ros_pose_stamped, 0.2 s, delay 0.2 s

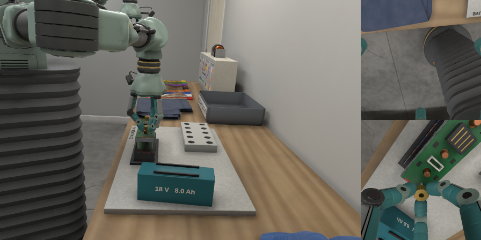R 331 -396 126, 0 0 -100, 97 -25 0, 15, tips 0 -15 146, 14 8 146, -13 8 146. L 440 103 330, 0 0 -100, 0 -100 0, 142, tips 0 82 147, 71 -41 147, -71 -41 147. Base. Camera 60 -1074 379, 46 83 -30, 88 -47 6
right_pose: {position: {x: 0.3312, y: -0.3958, z: 0.1258}, orientation: {x: 0.789, y: 0.614, z: 0.001, w: 0.001}}
right_gripper: {position: 0.0152}
right_thumb: {thumb_x: 0.0000, thumb_y: -0.0152, thumb_z: 0.1461}
right_index: {index_x: 0.0142, index_y: 0.0081, index_z: 0.1460}
right_middle: {middle_x: -0.0132, middle_y: 0.0076, middle_z: 0.1455}
left_pose: {position: {x: 0.4403, y: 0.1029, z: 0.3305}, orientation: {x: -1.000, y: 0.000, z: 0.001, w: 0.000}}
left_gripper: {position: 0.1421}
left_thumb: {thumb_x: 0.0000, thumb_y: 0.0820, thumb_z: 0.1466}
left_index: {index_x: 0.0711, index_y: -0.0410, index_z: 0.1465}
left_middle: {middle_x: -0.0711, middle_y: -0.0410, middle_z: 0.1465}
base: {forward: 0.0000, left: 0.0000, turn_left: 0.000}

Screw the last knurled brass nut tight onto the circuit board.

right_pose: {position: {x: 0.3311, y: -0.3965, z: 0.1221}, orientation: {x: 0.790, y: 0.613, z: 0.001, w: 0.000}}
right_gripper: {position: 0.0002}
right_thumb: {thumb_x: 0.0000, thumb_y: -0.0080, thumb_z: 0.1429}
right_index: {index_x: 0.0051, index_y: 0.0015, index_z: 0.1411}
right_middle: {middle_x: -0.0054, middle_y: 0.0029, middle_z: 0.1416}
left_pose: {position: {x: 0.4402, y: 0.1031, z: 0.3305}, orientation: {x: -1.000, y: 0.000, z: 0.001, w: 0.000}}
base: {forward: 0.0001, left: 0.0001, turn_left: 0.000}
